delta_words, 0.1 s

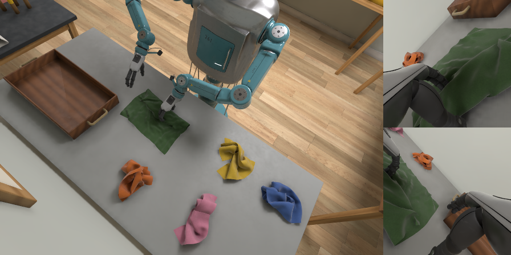R -193 893 761, -10 98 -18, -44 -20 -88, 96, tips 15 -12 123, 21 106 124, 4 107 126. L -18 971 608, 0 100 1, 65 -1 76, 74, tips 15 -2 124, 21 -91 125, 4 -92 125. Base. Camera 1792, 10 87 48, 99 -12 0

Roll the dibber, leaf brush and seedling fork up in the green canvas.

R right 0t500500500i500500500m500500500 L down 3t500500500i500500500m500501500 B500500500
